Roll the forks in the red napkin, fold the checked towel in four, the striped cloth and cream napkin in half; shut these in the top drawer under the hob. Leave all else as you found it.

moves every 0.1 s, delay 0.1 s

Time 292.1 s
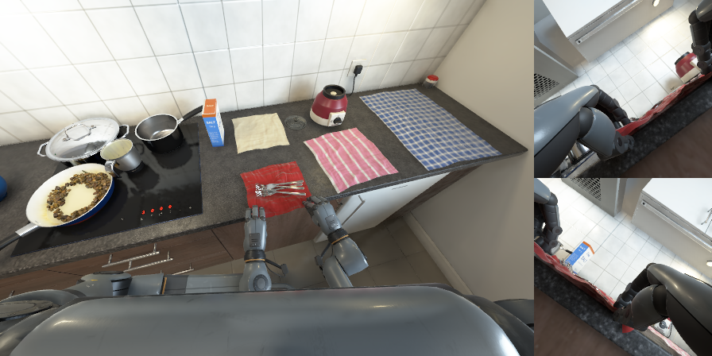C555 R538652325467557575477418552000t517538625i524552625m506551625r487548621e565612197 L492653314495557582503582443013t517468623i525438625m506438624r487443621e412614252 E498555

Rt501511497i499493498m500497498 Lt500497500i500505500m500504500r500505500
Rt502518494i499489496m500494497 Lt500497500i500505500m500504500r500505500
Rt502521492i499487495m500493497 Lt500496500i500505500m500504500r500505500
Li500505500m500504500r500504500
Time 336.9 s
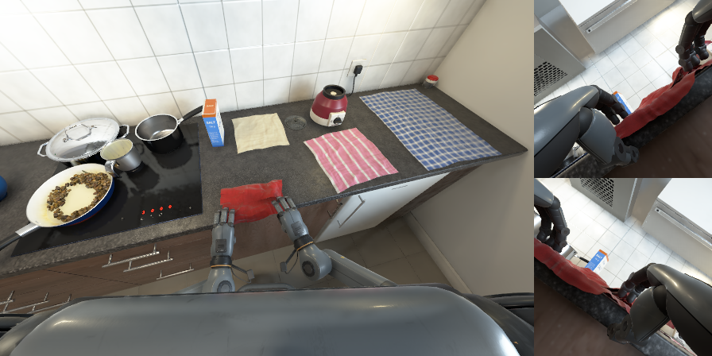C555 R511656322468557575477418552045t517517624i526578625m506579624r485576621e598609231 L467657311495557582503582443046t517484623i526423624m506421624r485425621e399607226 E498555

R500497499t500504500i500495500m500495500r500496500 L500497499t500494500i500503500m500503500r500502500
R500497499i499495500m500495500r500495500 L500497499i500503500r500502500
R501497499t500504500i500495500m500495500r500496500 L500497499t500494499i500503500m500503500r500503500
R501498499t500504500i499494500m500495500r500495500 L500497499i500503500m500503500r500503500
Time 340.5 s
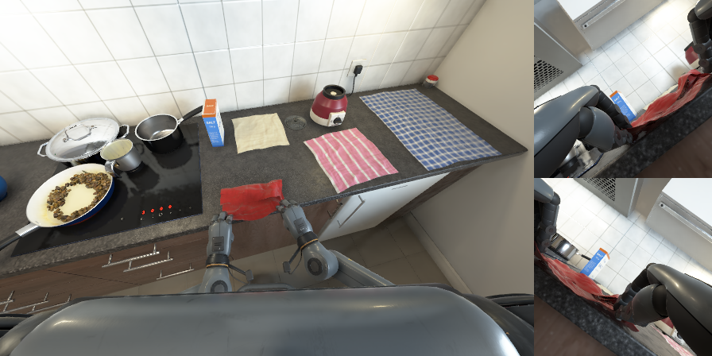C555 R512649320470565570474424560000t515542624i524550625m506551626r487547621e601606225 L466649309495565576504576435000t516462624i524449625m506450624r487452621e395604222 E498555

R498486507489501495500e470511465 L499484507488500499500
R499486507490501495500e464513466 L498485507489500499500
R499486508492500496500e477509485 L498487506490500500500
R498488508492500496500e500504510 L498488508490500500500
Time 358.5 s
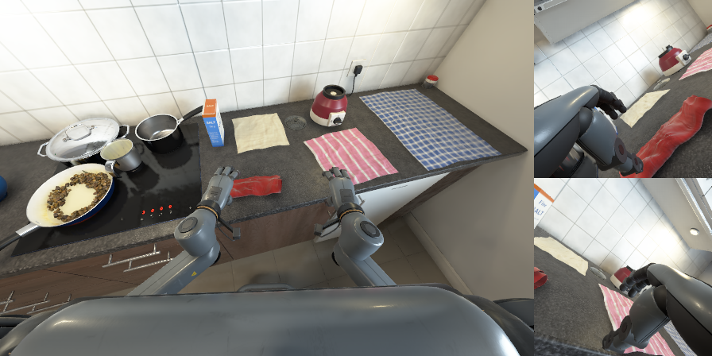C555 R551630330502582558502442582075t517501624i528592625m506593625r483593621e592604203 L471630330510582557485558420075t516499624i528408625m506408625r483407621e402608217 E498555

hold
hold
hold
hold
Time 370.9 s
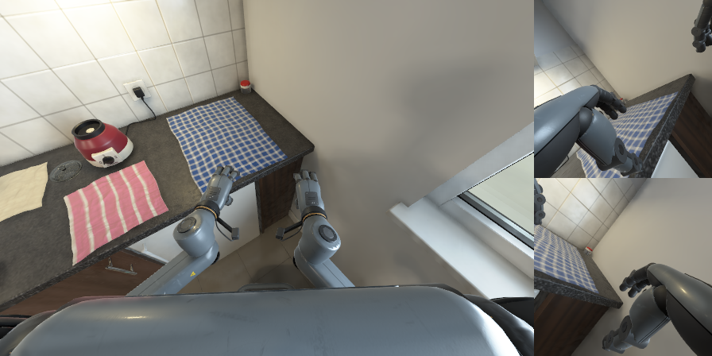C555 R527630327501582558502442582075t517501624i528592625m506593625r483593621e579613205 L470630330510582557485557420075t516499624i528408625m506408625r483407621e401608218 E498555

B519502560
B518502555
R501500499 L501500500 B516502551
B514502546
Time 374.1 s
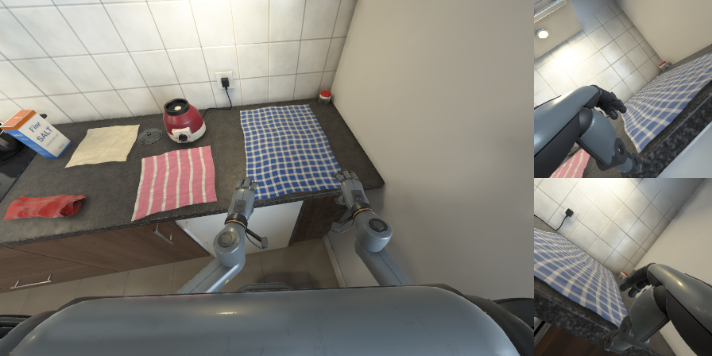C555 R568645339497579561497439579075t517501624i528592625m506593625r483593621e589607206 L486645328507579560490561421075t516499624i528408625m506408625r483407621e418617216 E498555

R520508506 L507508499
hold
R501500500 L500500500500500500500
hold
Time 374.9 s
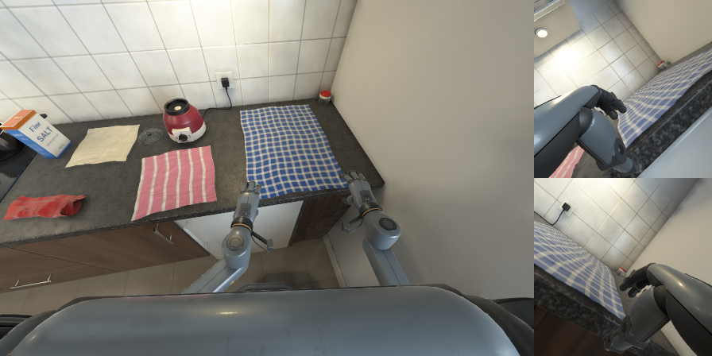C555 R575650342497579561496438579075t517501624i528592625m506593625r483593621e578613207 L489650328506579561492562422075t516499624i528408625m506408625r483407621e421618217 E498555

R498514503e472509507 L499516503
R499512501 L500513502
R500510501 L500511501
R501508500 L500509500
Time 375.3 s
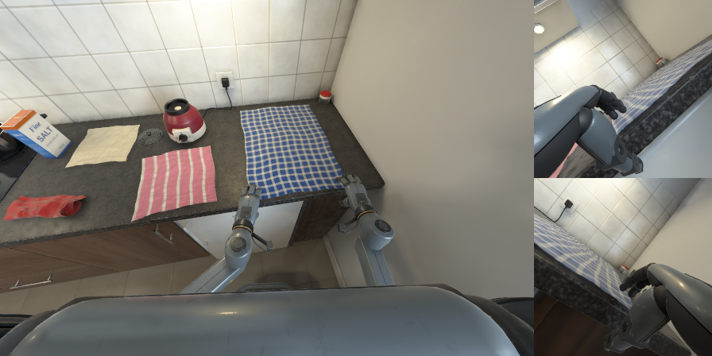C555 R575656343497579562496438579075t517501624i528592625m506593625r483593621e566617209 L489657329507579561492562422075t516499624i528408625m506408625r483407621e421618219 E498555

R500507500 L500507500
R499505500 L500505500
R500504500 L500503500
L500501500
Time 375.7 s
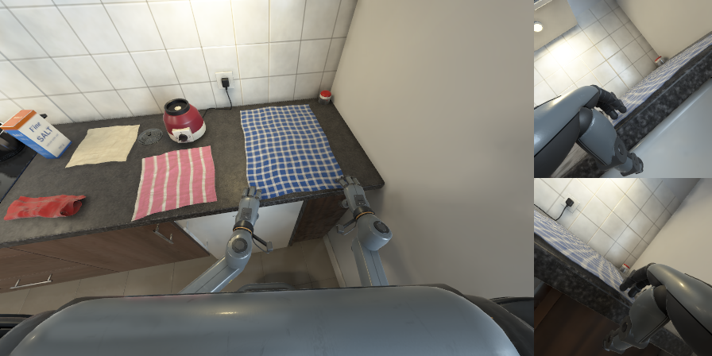C555 R575659343497579562496438579075t517501624i528592625m506593625r483593621e562618211 L489660329507579561492562422075t516499624i528408625m506407625r483407621e421619221 E498555

Rm500499500
hold
Ri500499500m500498500
hold
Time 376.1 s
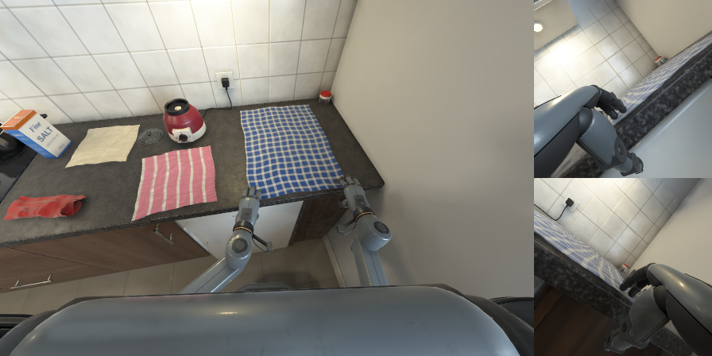C555 R575659343497579562496438578076t517501624i528593625m506594625r483593621e562619211 L489660330507579561492562422075t516499624i528408625m506407625r483407621e421619221 E498555

R500501500
Rm500497500
Ri500499500 L501501501
hold
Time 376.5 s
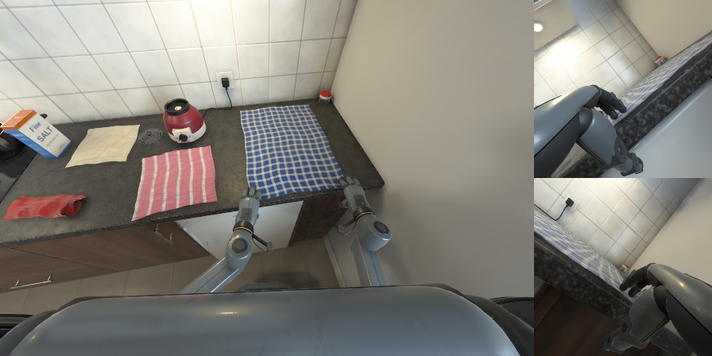C555 R575659343497579562496438578076t517501624i528593625m506594624r483593621e562619211 L489660330507579561492562422075t516499624i528408625m506407625r483407621e421619221 E498555

hold
Ri500499500m500497500
hold
L500501500
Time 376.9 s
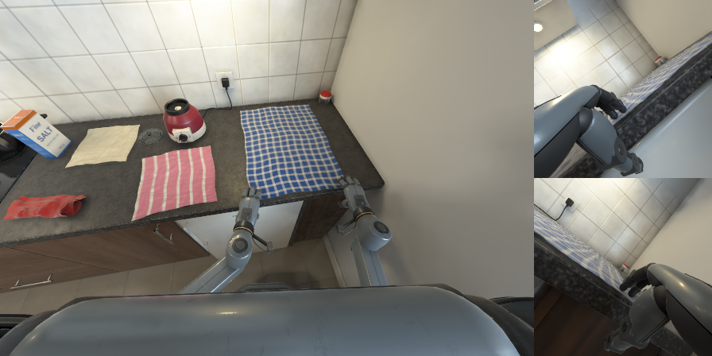C555 R575659343497579562496438578075t517501624i528593625m506593624r483593621e562619211 L489660330507579561492562422075t516499624i528407625m506407625r483407621e421619221 E498555

Rm500497500 L500502500
R500502500i500499500e506500499
R500502499m500496500e508499498 L500502499i500501500m500502500
R501502498e505498497 L501502498
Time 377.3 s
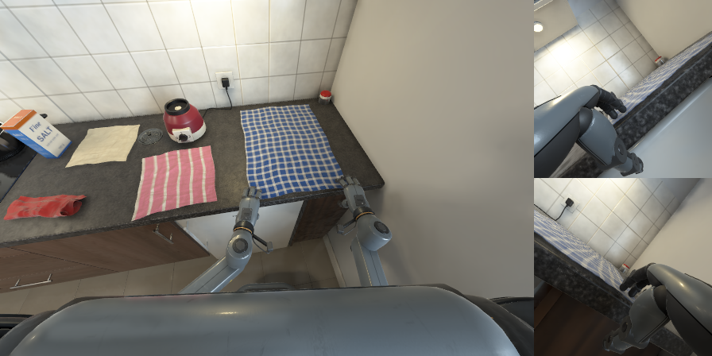C555 R575659343497578562496438578075t517501624i528593624m506593624r483593621e562618211 L489660330507578562492562422076t516499624i528407625m506406625r483407621e421619221 E498555

R501502496e501498497 L501501496
R501502494i500498501e499499496 L501501494i500502500
R501502493m500496501e499498495 L501502492
R501501492e499498494 L502502491
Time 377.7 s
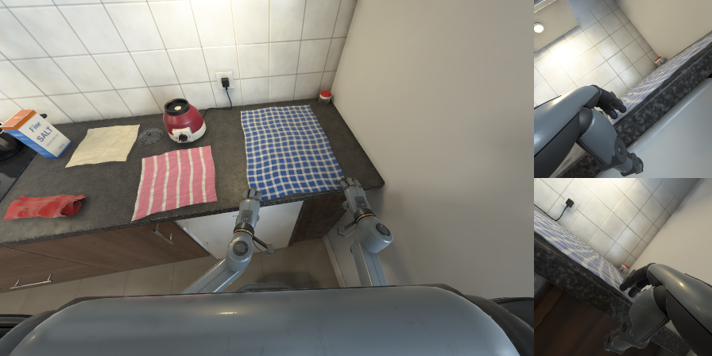C555 R576659341497578562496438578075t517501624i528593625m506593624r483593621e563618209 L489660328507578562492562422076t516499624i528407625m506406625r483407621e421618220 E498555

R502502491e498497493 L502502490i500502500m500503500
R502502489e497497492 L502502488
R502502488e496496491 L502501487i500503500
R502502490i500498500e497497493 L502501489
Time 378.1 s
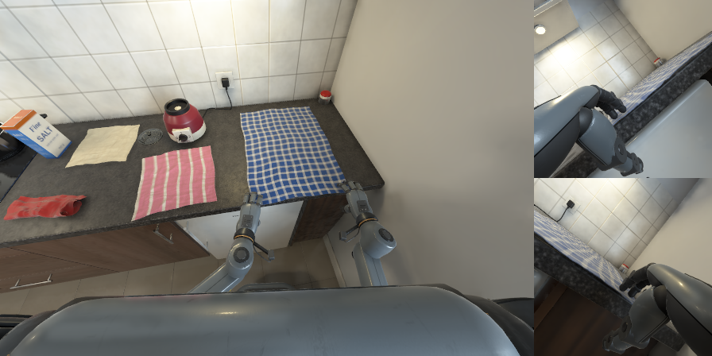C555 R576659337497578562496438578075t517501624i528592625m506593625r483593621e561617206 L490660323507578562492562422076t516499624i528407624m506406625r483407621e420618218 E498555

Re500499496 L501502494m500504499
Rm500495500
hold
Lm500502500
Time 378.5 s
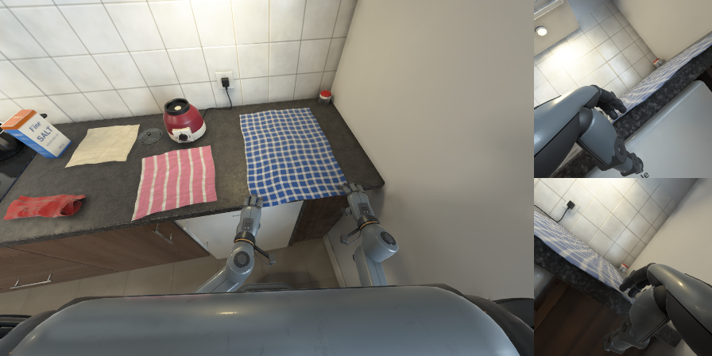C555 R576658335497578562496438578075t517501624i528592625m506593625r483593621e560616205 L490660321507578562492562422074t516499624i528408624m506408624r483407621e419617216 E498555

R501501501501500500500i500501500m500499500r500496500 L500501500501500500500t501501500i500503501m500502501r500503500
R501500502503500500500t500505500i500498500m500498500r500495500 L500499502504500500500t501495501i500505501m500503501r501508500
R500498503505500500500t500501500i500499500r500499500 L500497503506500499500t500499500i500503500r500502500
R499496504507500500500t500499500i500501500m500500499r500498500 L500496504506500499500t500497499r500501500
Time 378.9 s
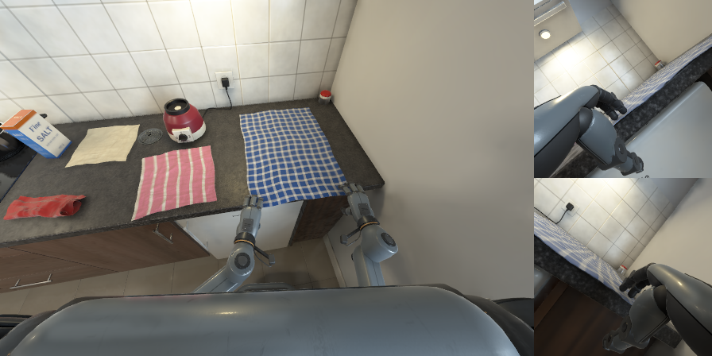C555 R577658335497576565496435576071t517503624i528591625m506591625r484589621e557617205 L490659321507576565492565425070t517497624i527411625m506410624r484412621e419617217 E498555

R499496504507500501500t500505500i500497500m500498500r500497500 L501497504506500499500t500499499i500502500m500503500r500501500
R500498504506500501500t500501500i500499500m500498500r500499500e490502508 L501498505506500500500t500497500
R500499506506500500500t500503499i500497499m500495500r500496500e494502508 L502499505506500500500t500495500i500504500m500505500r500504500
R501500506506500500500t500503500i500497500m500495500e494503509 L503500506506500499500t500497500i500501500m500501500
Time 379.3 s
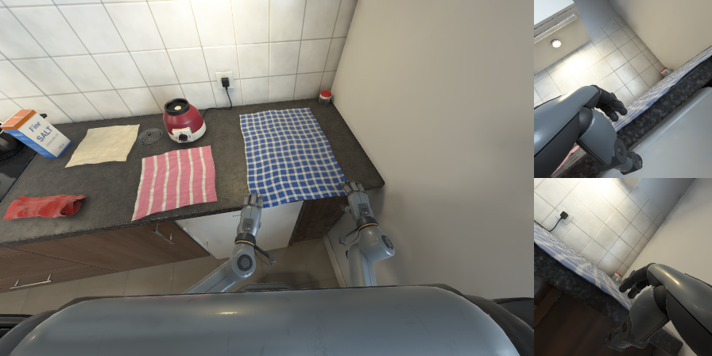C555 R576657338496568573496427568067t517505624i527589625m506589625r484587621e549618210 L491658324507568573493573432064t517494624i527414625m506414625r484414621e417617222 E498555

R501500506506500500500i500496500m500495500r500496500e494503509 L503500506506500499500t500492500i500504500m500502500r500505500
R500499506506500500500t499505500i499494500m500495500r500496500e495502509 L502500506506500499500t500497500i500504500m500504500
R500500505506500500500m500495500r500495500e496502509 L502499506507500499500t500496500i500504500m500505500r500505500
R500500506507500501500t500503500i500495500m500495500e497503509 L503499506507500500500t500497500i500504500m500505500
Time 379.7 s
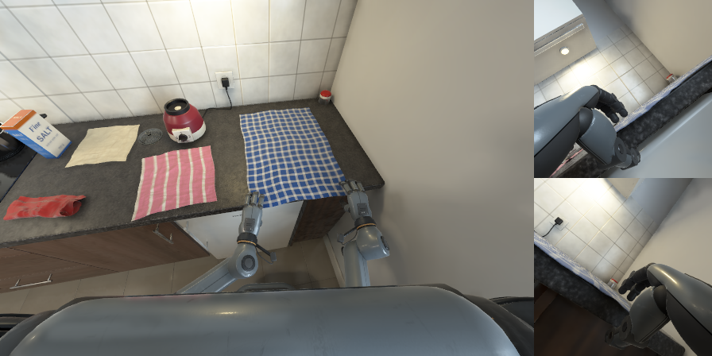C555 R577656340496562578496422562057t517509624i527584625m506583625r484582621e547619213 L492657326508562578494579438055t517489624i527418625m506417625r484418621e417618225 E498555

R500499504505500501500t500504500i500495500m500495500r500495500e499502506 L502500504504500500500t500494500m500501500r500504500
R500498501t500504500i500495500m500496500e503500500 L501499502t500499500m500502500r500502500
R500498499t500504500i500495500m500495500r500495500e505499496 L500497499t500496500i500505500m500505500r500505500
R500497498t500504500i500495500e505499495 L500497498t500496500
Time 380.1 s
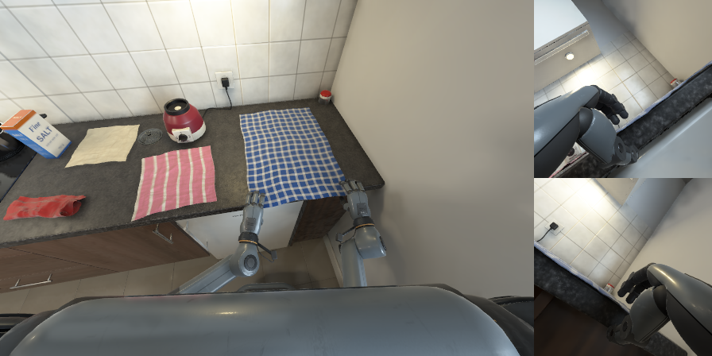C555 R577656341496557582497418557046t517514624i526577625m506576625r485576621e548620214 L493657328509558581494582443047t517485624i526422625m506422625r485423621e418619228 E498555

R500497498t500504500i500495500m500495500r500495500e505499495 L499498498i500505500m500505500r500505500
R500498498t500504500i500496500e505499495 L499498498t500496500i500505500m500505500
R501498498t500504500i500495500m500495500r500495500e505499496 L500498499t500496500i499506500m500505500r500505500
R500497498t500505500e505499496 L500497499t500496500m500504500
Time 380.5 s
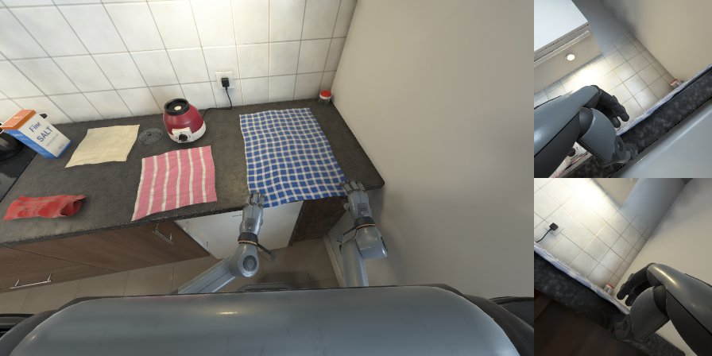C555 R577654341496557582497418557036t517519624i526571625m506571625r485571621e550619212 L492656327508558581494582443035t517480624i526429625m506428625r485428621e417618227 E498555

R500497498t500505500i500495500m500496500r500496500e505499496 L500497498t500496500i500505500m500505500r500505500
Rt500505500m500497500e505499496 L500498498t500495500
R500498499t500505500i500496500m500496500r500496500 L500498498t500495500i500504500m500505500r500504500
R500497499t500505500i500497500e504499496 L500498498t500495500
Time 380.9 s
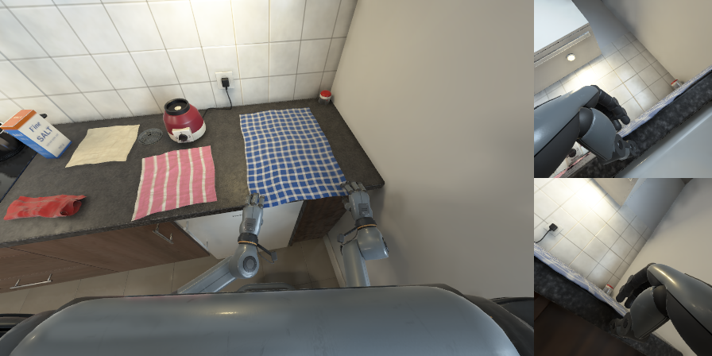C555 R577654340496557582497418557027t517524624i525567625m506567625r486567621e551619211 L493655326509558581494582443026t517475624i525433625m506433625r486433621e417618227 E498555

R500497498t500505500i500496500m500496500r500495500e505498495 L499498498t500495500i500504500m500504500r500504500
R500498498t500505500m500497500e505498496 L499497499t500495500m500503500
R500498498t500505500i500495500m500495500r500496500e504499497 L500497499t500495499i500504499r501507500
R500498499t500502500i500499500m500499500r500495500 L500498498t499498500i500503500m500502500r500502500
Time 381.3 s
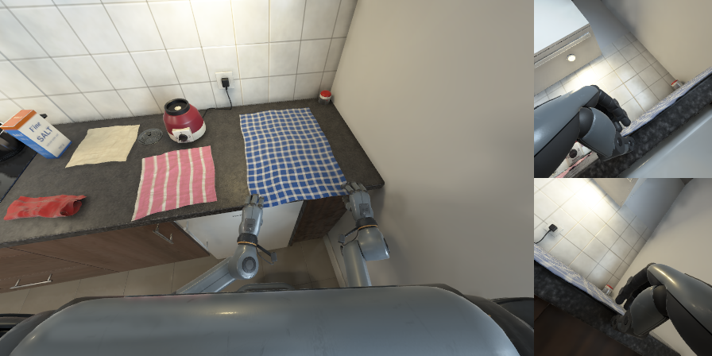C555 R577652339496557582497418557015t517530624i525562625m506562625r486562621e554618209 L492653326508558581494582443014t517469624i525438625m506438625r486438621e417618226 E498555

R500498499t501508498i500495499m500497499r501494500 L500499498t499496500i500505500m500505500r500504500
R500498498t500502500i500497500m500498500r500497499 L500499499
Rt500504500i500495500m500495500r501494499 L500498499t500495500i499506500m500505500r500505500
R501499498i500496500r501494500 L500498498t500495500i499506500m500505500r500505500
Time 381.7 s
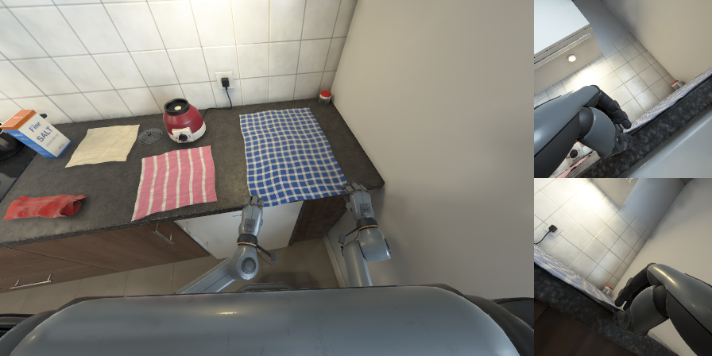C555 R577652339496558582497418557008t517535623i525558625m506560624r487557621e554618208 L492653325508558581494582443007t516466624i524442625m506442625r486442621e416618225 E498555

Rt500504500i500495500m500495500r500495500 Lt500495500i499506500m500505500r500505500
R500499500t500504500i500495500m500495500r500495500 Lt500495500i499506499m500506500r500505500
Rt500504500i500495500m500495500r500495500 Lt500494499i499507498m500506499r500505500
Rt500505500i499495499m500495500 Lt500497499m500507499r500505500
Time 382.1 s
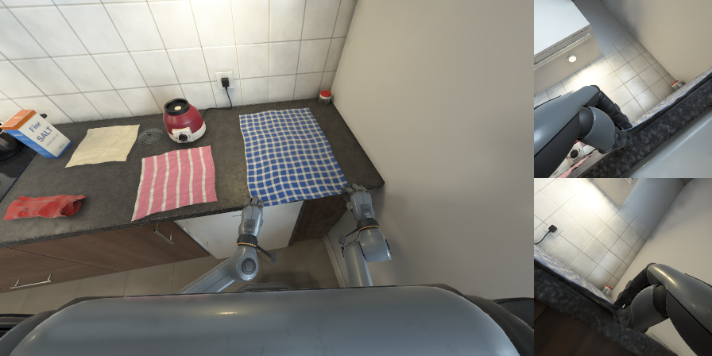C555 R577651338496557582497418557000t517538624i524553625m506554625r487550621e554618208 L492652325508558581494582443000t516463625i524447626m506446626r487448621e416618225 E498555

Rt500506500i499494499m500495500 Lt501488496i499508497m500505497
Rt500507500m500495500 Lt502480493i499512496m500506496
Rt501511497i499493498m500496498 Lt503474490i499515494m500507495
Rt502520492i499487495m500493496
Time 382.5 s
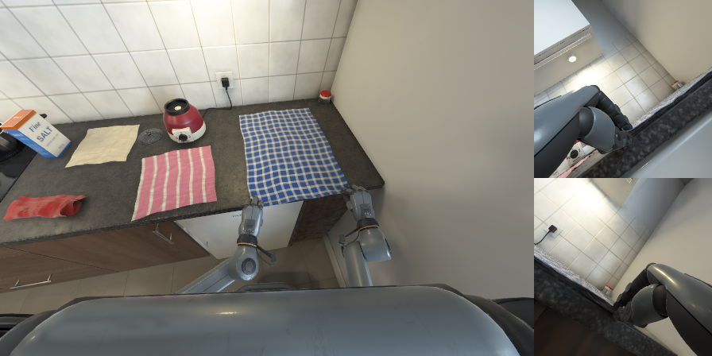C555 R577651339496557582497418557000t517538625i524552625m506551626r487547621e554618208 L492652325508558581494582443000t516463624i524448625m506448625r487452621e416618225 E498555

Rt503527489i499483493m500490495
hold
hold
hold
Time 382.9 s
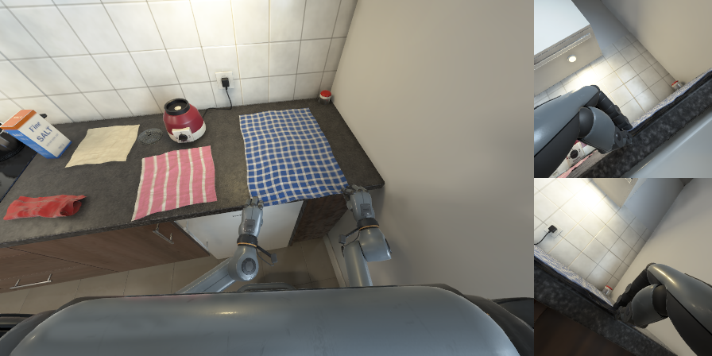C555 R577651339496557582497418557000t516540625i524551625m506550626r487547621e554618208 L492652325509558581494582443000t516463624i524448625m506448625r487452621e416618225 E498555

hold
hold
R499493498499500500500 L499493499499500500500
R498486497498500500500 L497486498498500500500
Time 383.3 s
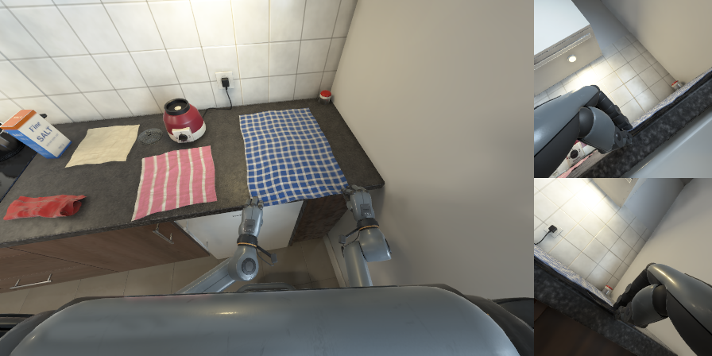C555 R577650338496558581497419558000t516540625i524551625m506550626r487547621e554617207 L492651324509558581494581442000t516463624i524448625m506448625r487452621e416617224 E498555

R497483497497500499500 L496483497497500500500
R497483497497500499500 L496482496497500500500
R497481497497500500500 L496481496497500501500
R496481497497500500500 L495481497497500501500
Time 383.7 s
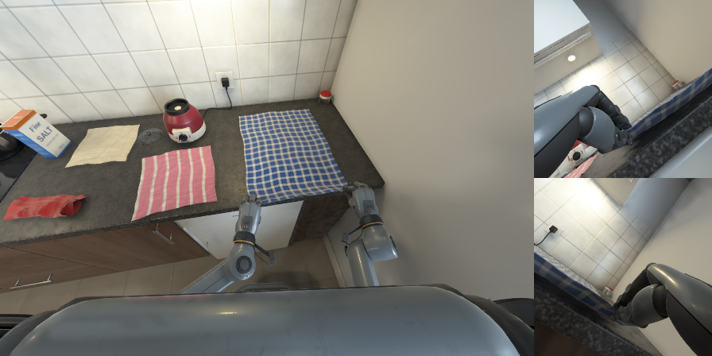C555 R575643337496562579497421562000t516540625i524550625m506550626r487547621e558615202 L491644323508562578493578438000t516463624i524448625m506448625r487452621e414616219 E498555

R496480497496500500500 L494480497497500500500
R495479496495500500500 L494479496496500500500
R495478496495500500500 L493478496495500501500
R494478496495500499500 L493478496495500501500
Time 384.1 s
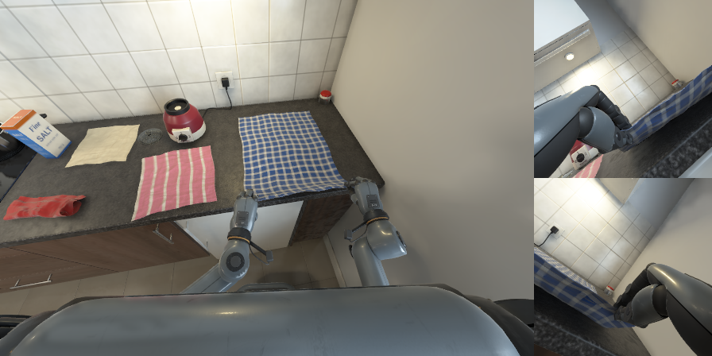C555 R573635335496567575497425566000t516540624i524550625m506550626r487547621e563612198 L488636322508566574493575434000t516463624i524448625m506448625r487452621e414614215 E498555

R493477496496500499500 L492477495495500501500
R493476496496500500500m500491495 L491476495495500501500
R492475496495500500500 L490475495496499500500
R492476496495500500500 L490476496496499500500
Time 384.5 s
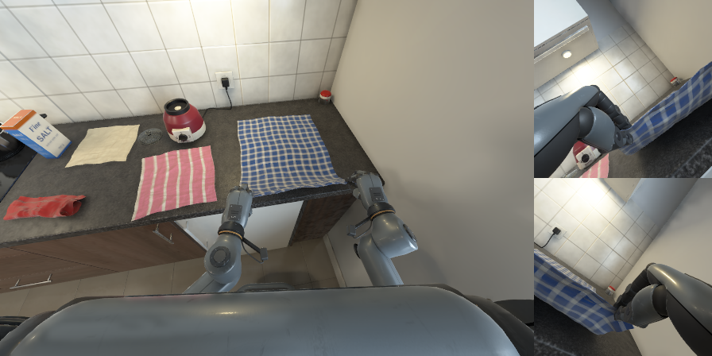C555 R570625334496572570496430571000t516540624i524550625m506550626r487547621e575608195 L485626320508572569492569429000t516463624i524448625m506448625r487452621e415612208 E498555

R496485497497500500500 L494485498
R499495499 L498495499499500501500
hold
hold
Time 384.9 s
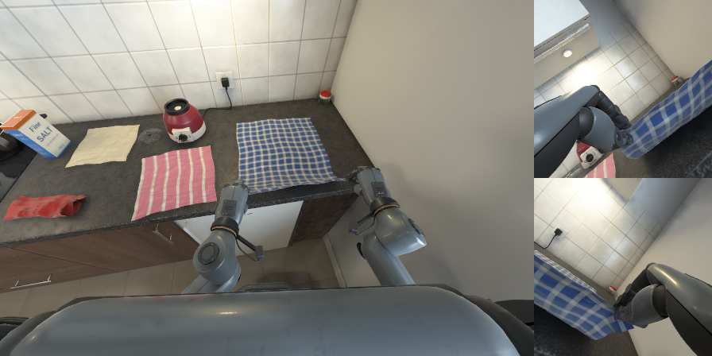C555 R567620332496574567496433574000t516540624i524550625m506550626r487547621e584603195 L483621319507574567492567426000t516463624i524448625m506448625r487452621e415612206 E498555

hold
hold
R502497501e501496501 L500497500e500496500
R502492501e501491501 L500491500e500491500
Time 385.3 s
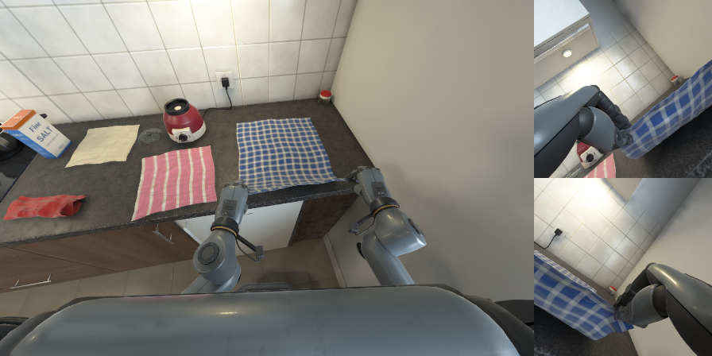C555 R567620332496574567496433574000t516540624i524550625m506550626r487547621e584603195 L483621319507574567492567426000t516463624i524448625m506448625r487452621e415612206 E498555

R501486500e500485500 L500485500e500484500
R501480500e501480500 L500480500e500481500
R501475500e503478501 L499475500e501479500
R501476501e503479501 L500475500e501480500
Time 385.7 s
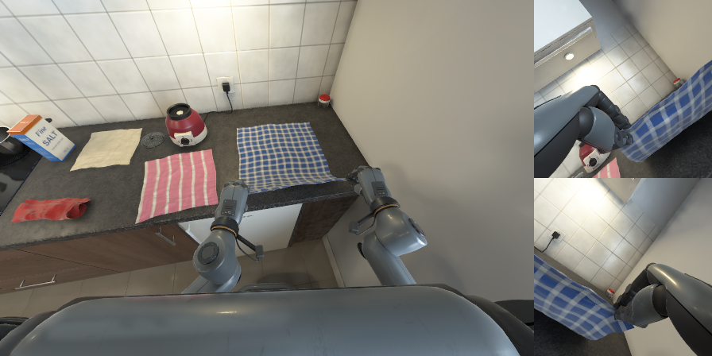C555 R568619332496574567496433574000t516540624i524550625m506550626r487547621e585604195 L483620319507574567492567426000t516463624i524448625m506448625r487452621e415613206 E498555

R502479501e501480501 L500478500e500480500
R502480501e500480500 L500480500e500480500
R501480500e499480500 L500481500e500480500
R501480500e499480500 L500480500e500480500
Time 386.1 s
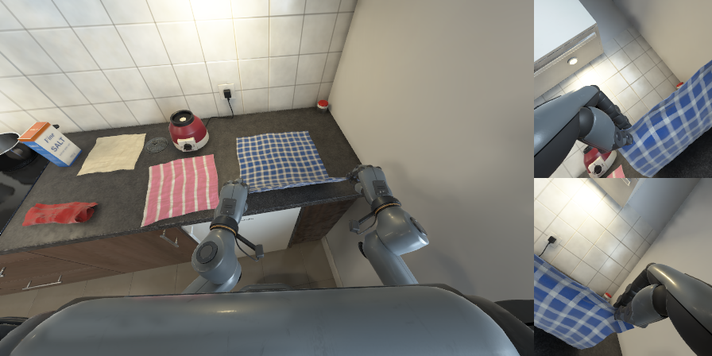C555 R568618332496574567496433574000t516540624i524550625m506550626r487547621e586604195 L483619319507574567492567426000t516463624i524448626m506448625r487452621e415613206 E498555

R501480500e499480500 L500480499e499479500
R501480501e499480501 L500480499e499479500
R501480501e499480500 L500481500e500479500
R501480500e499480500 L499481500e500479500
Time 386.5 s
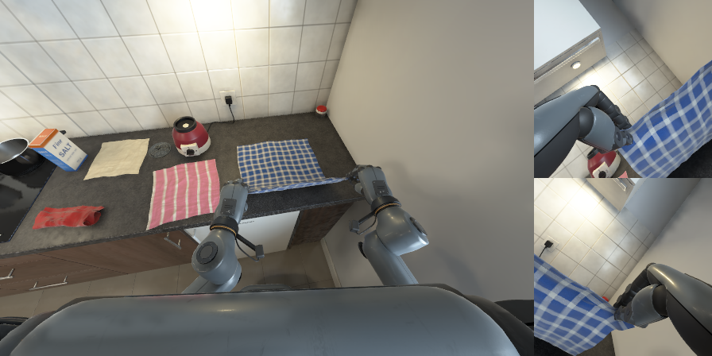C555 R567618332496574567496433574000t516540624i524550625m506550626r487547621e586604195 L483619319507574567492567426000t516463624i524448626m506448625r487452621e415613206 E498555

R501481500e499480500 L499481500e500480500
R502481500e499481500 L500481500e500480500
R502480501e499481501 L500480500e500480500
R501483501e497481500 L500483500e499479500
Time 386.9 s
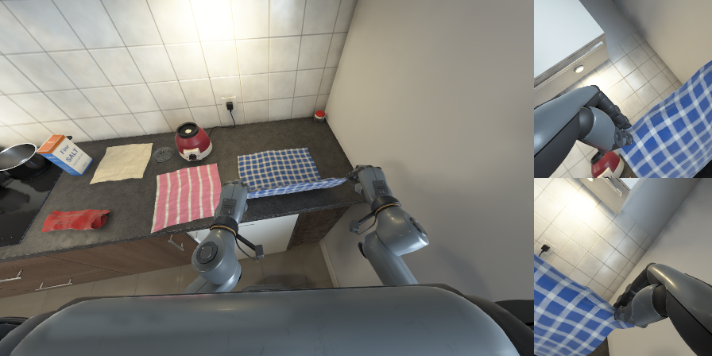C555 R568618332496574567496433574000t516540624i524550625m506550626r487547621e586604195 L483619319507574567492567426000t516463624i524448626m506448625r487452621e415613206 E498555

R501488501e494484500 L500489500e499480500
L500495500
hold
hold
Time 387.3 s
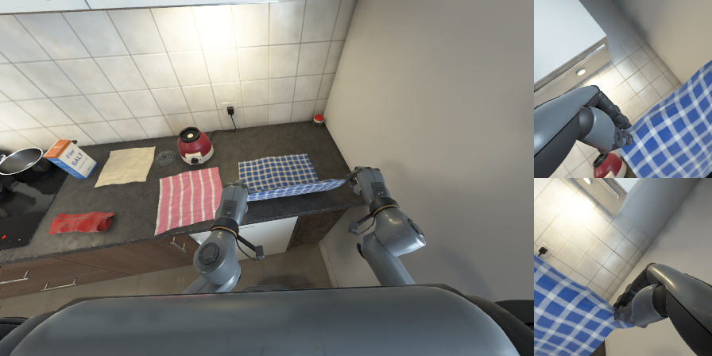C555 R568620332496574567496433574000t516540624i524550625m506550626r487547621e584603195 L483621319507574567492567426000t516463624i524448626m506448625r487452621e415612205 E498555

hold
L500500500
hold
hold
